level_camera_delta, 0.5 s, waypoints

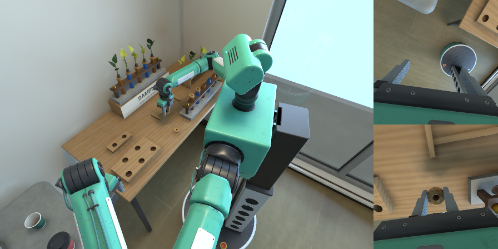R -129 881 891, -1 100 0, 55 0 83, 32. L -240 630 211, 0 100 0, 35 0 94, 110. Base. Camera 1852, 0 75 66, 100 0 0

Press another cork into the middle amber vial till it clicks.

R596436597500499500490 L500500500500500500500 B500500500
